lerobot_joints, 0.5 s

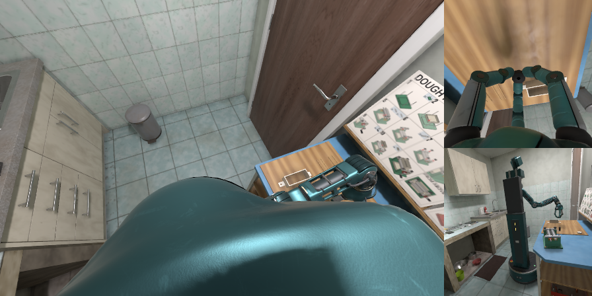R joints 85 32 78 -30 -83 -133, 71 -516 124, 0 0 -100, 71 71 0, 18, tips 0 -17 151, 15 9 151, -16 9 151. Torso joints 756. Base. Camera 91 -22 812, 45 -16 -88, -34 -94 0
{"j1.pos": 85.0, "j2.pos": 31.7, "j3.pos": 78.3, "j4.pos": -29.7, "j5.pos": -82.6, "j6.pos": -133.5, "grip.pos": 12, "thumb_x.pos": 0.0, "thumb_y.pos": -16.7, "thumb_z.pos": 151.2, "index_x.pos": 15.3, "index_y.pos": 8.9, "index_z.pos": 151.4, "middle_x.pos": -15.7, "middle_y.pos": 9.0, "middle_z.pos": 151.1, "t1.pos": 756.1, "forward.pos": 0.0, "left.pos": 0.0, "turn_left.pos": 0.0}

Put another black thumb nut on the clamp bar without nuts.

{"j1.pos": 85.0, "j2.pos": 33.0, "j3.pos": 81.6, "j4.pos": -29.5, "j5.pos": -86.8, "j6.pos": -135.9, "grip.pos": 2, "thumb_x.pos": 0.0, "thumb_y.pos": -6.4, "thumb_z.pos": 145.9, "index_x.pos": 1.2, "index_y.pos": 0.3, "index_z.pos": 143.1, "middle_x.pos": -1.7, "middle_y.pos": 0.6, "middle_z.pos": 143.6, "t1.pos": 756.1, "forward.pos": 0.0, "left.pos": 0.0, "turn_left.pos": 0.0}
